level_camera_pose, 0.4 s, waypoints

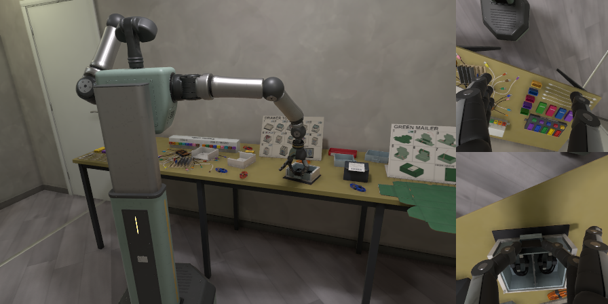R 353 605 1389, 5 99 10, -79 -2 61, 31, tips 0 -26 145, 23 92 138, 0 22 147, -23 92 138. L -690 322 1638, -1 100 0, -99 -1 10, 126, tips 0 76 145, 23 -74 147, 0 -74 147, -23 -74 147. Base. Camera 659, -1 32 95, 100 4 0
R588651597505599510421498561031t500500500i500500500m500500500r500500500 L327580659499600500401499510126t500500500i500500500m500500500r500500500 B500500500

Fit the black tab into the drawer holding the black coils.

R588653597505599510421498561016t500502499i500504496m500496499r500501499 L327580659500600500401500510126
